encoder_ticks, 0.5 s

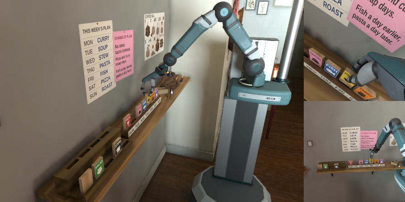R joints 74 30 110 2 20, 248 -550 117, 21 2 -98, 1 -100 -1, 9, tips 15 35 125, 21 59 125, 5 59 125. Torso joints 669. Base. Camera 1425 -105 607, -87 -31 -39, -34 94 0
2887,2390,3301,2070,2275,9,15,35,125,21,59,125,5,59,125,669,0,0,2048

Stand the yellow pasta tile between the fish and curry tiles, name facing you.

2888,2414,3306,2041,2274,0,15,40,123,21,56,124,4,56,124,669,0,0,2048
